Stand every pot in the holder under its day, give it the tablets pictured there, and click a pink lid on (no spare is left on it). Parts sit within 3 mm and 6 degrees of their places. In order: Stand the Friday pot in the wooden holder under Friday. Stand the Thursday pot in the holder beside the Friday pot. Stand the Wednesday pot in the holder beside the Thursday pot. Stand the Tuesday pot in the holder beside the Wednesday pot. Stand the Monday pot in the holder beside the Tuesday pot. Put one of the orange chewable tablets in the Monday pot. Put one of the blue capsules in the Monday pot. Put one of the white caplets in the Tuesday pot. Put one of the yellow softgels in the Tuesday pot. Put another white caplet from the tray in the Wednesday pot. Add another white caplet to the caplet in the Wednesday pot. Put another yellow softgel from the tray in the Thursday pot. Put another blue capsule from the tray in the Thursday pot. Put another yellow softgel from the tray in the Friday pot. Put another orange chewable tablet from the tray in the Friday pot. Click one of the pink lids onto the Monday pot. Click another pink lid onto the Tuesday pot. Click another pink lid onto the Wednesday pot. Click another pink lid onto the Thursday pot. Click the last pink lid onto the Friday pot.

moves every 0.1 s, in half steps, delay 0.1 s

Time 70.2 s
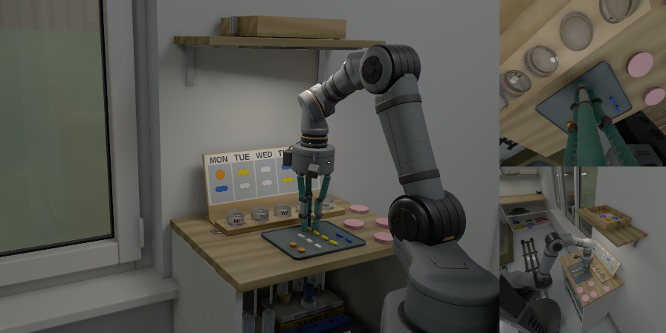C514 R543607531500600500581500559014e569510484

hold
hold
R493488504
R482474507
R462464514
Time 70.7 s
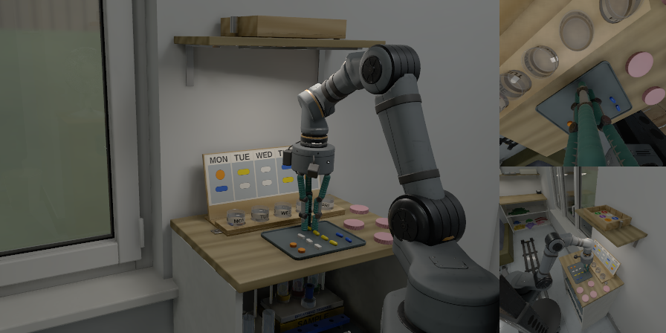C514 R542606531500600500581500559014e569510484

R443460523
R430464529
R425470530
R425484530
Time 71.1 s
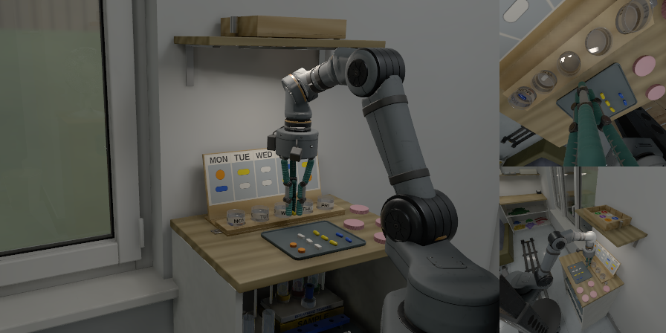C514 R531597536500600500581500559014e561512487

R428498530
R446506523
R463506516
R484502509
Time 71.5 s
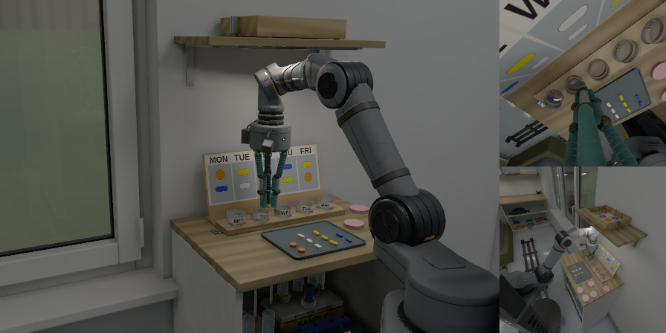C514 R516596542500600499581500559014e549519493

R494502502
hold
R500500500
hold
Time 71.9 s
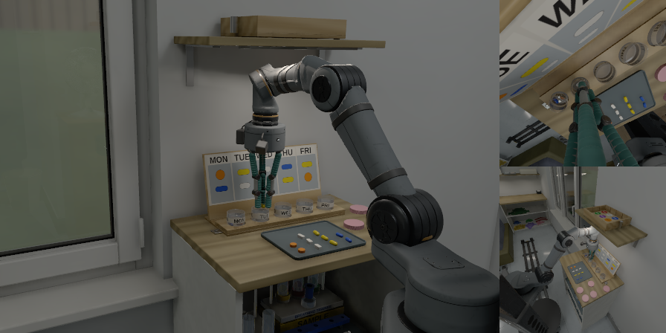C514 R514596543500600500581500559014e547520494

hold
R500500500500500500509
hold
hold
hold
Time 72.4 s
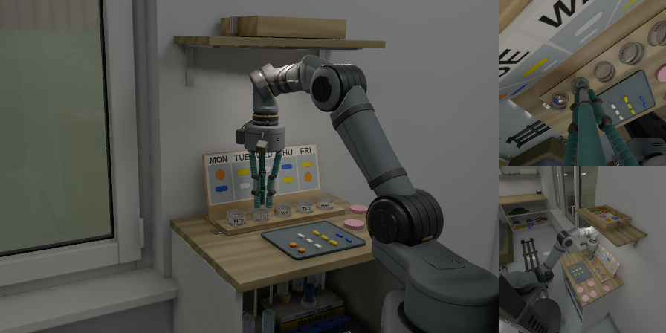C514 R514596543500600500581500559021e547520494

hold
hold
hold
hold
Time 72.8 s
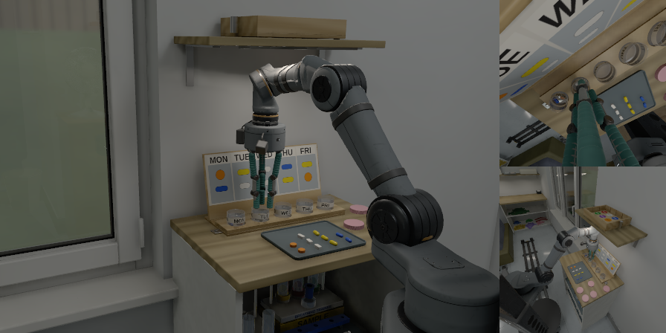C514 R514596543500600500581500559023e547520494

hold
R515498487
R532498470
R553496452
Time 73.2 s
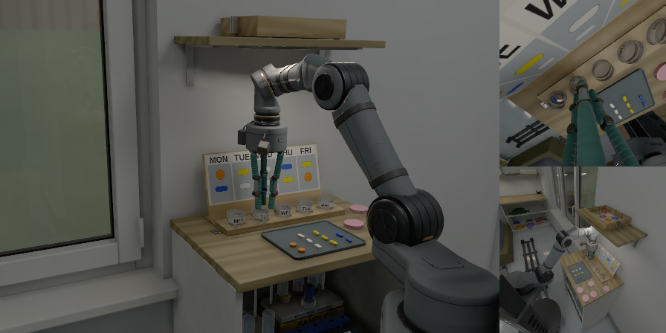C514 R516596541500600500581500559023e549519493

R568500438500502500500
R574510433
R569520436e565472450
R553520449
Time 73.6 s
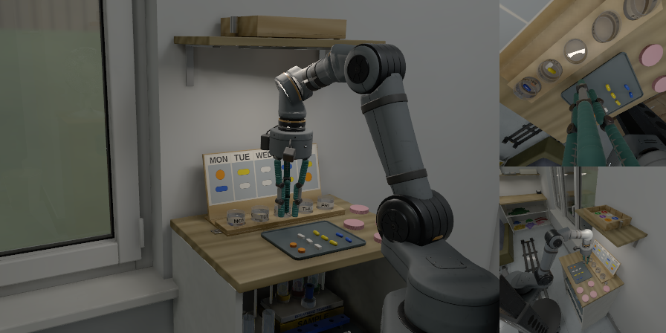C514 R529597529499600501581500558023e562510482

R537514466
R518508484
hold
hold
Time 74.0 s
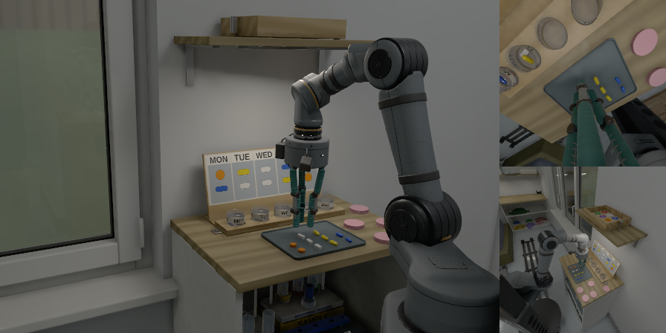C514 R537600521500600501581500558023e569507476

hold
hold
R498512489
R497524481
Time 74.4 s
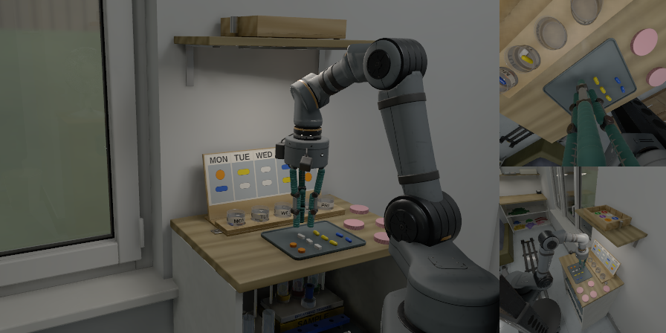C514 R537601521500600500581500558023e569507476

R497530484
R501528492
R500518497
hold
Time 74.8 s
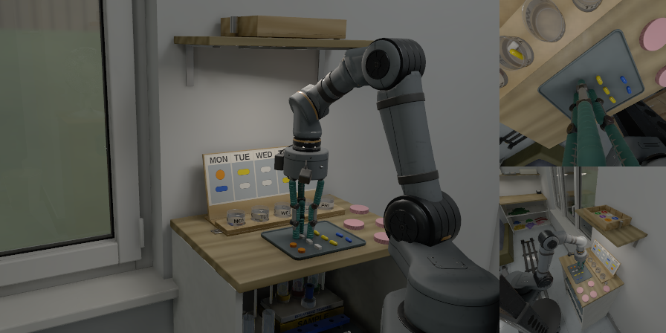C514 R537607518500600500581500558023e568507476

hold
R500500500500500500488
hold
hold
hold
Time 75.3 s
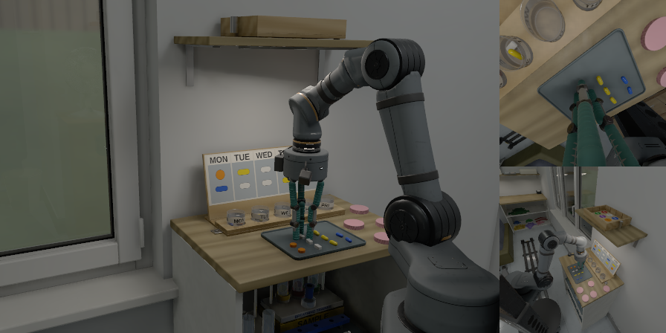C514 R537607518500600500581500558018e568507476

hold
hold
R497488508500500500496
R494474521
R487464540
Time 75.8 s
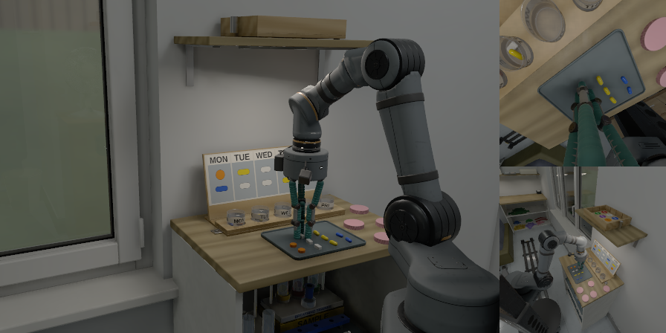C514 R537606519500600500581500558014e568507476

R480460559
R475462575
R474470583
R475486582
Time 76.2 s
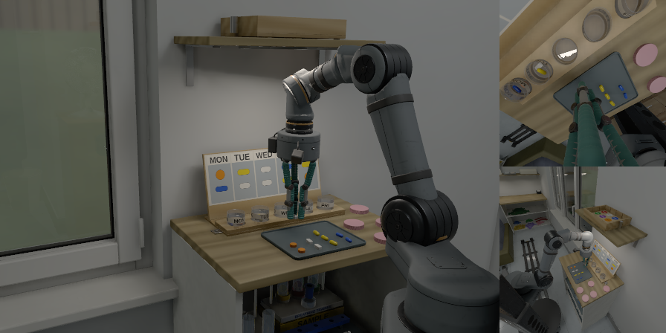C514 R533597531500600499581500558014e564510483

R476500576
R481506558
R487506537
R494502521
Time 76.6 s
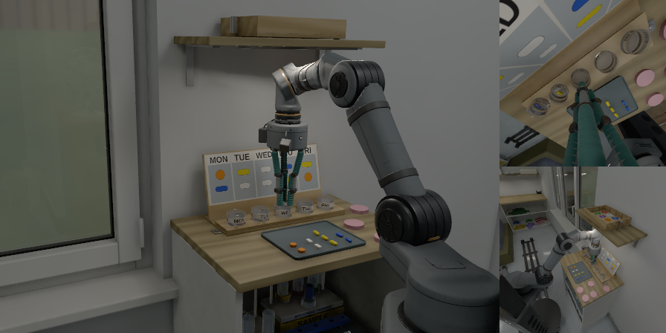C514 R528596547500600499581500558014e556519496

hold
hold
hold
hold
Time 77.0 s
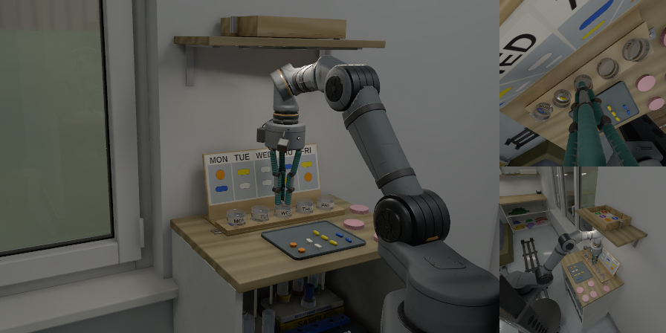C514 R527596549500600500581500558014e555520497

R500500500500500500510
R500500500500500500509
hold
hold
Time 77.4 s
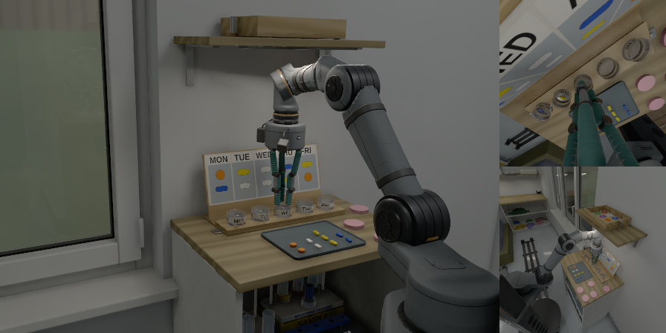C514 R527596549500600500581500558021e555520497

hold
hold
hold
R502500493
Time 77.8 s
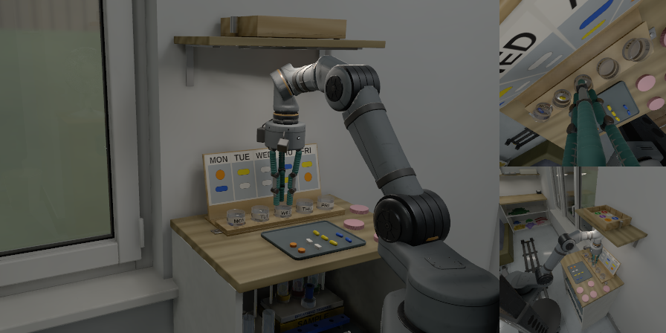C514 R527596549500600500581500558023e555520497

R504500486
R506498479
R511498472500498500500
R513498463500486500500
